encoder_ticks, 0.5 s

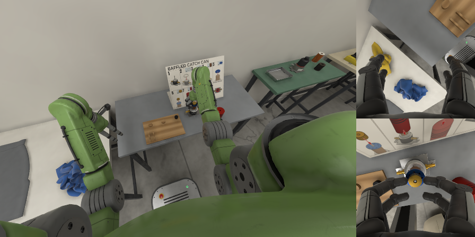R joints 10 1 69 34 133 131 -137, 554 -283 92, 0 0 -100, -19 -98 0, 28, tips 18 -22 131, 18 22 130, -18 22 131, -18 -22 130. L joints 5 -28 81 76 117 151 150, 483 235 196, 26 3 -97, -76 -61 -22, 126, tips 18 74 147, 18 -74 147, -18 -74 147, -18 74 147. Torso joints 760. Base. Head -17 57. Camera 99 -21 743, 51 -16 -84, -30 -95 0
2164,2064,2832,2432,3556,3536,492,28,18,-22,131,18,22,130,-18,22,131,-18,-22,130,2108,1734,2967,2912,3378,3771,3750,126,18,74,147,18,-74,147,-18,-74,147,-18,74,147,760,0,0,2048,1849,2702

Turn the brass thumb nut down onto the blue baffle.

2174,2061,2866,2381,3575,3506,215,18,18,-17,129,18,14,129,-18,13,129,-18,-13,128,2108,1734,2967,2912,3378,3771,3750,126,18,74,147,18,-74,147,-18,-74,147,-18,74,147,760,0,0,2048,1849,2702
